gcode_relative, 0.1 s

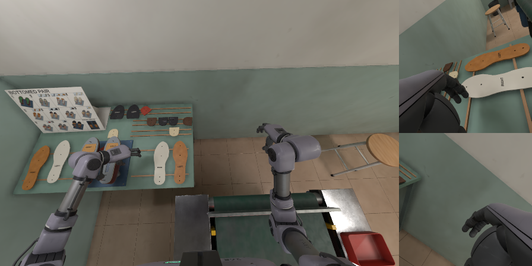R 430 -310 1057, 0 0 -100, 100 0 0, 71, tips 15 4 125, 24 89 125, 5 89 125, -11 40 66, -27 38 59. L 391 368 921, 1 0 -100, -54 84 0, 76, tips 15 -1 124, 25 -92 125, 5 -92 125, -11 -40 66, -27 -37 59. Base. Camera 218 -2 1652, 39 -2 -92, -4 -100 0

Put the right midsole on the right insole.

T2 G91 G1 X-6.1 Y-24.5 Z-6.6 A0.1 B0.3 C-5.3 S76.1
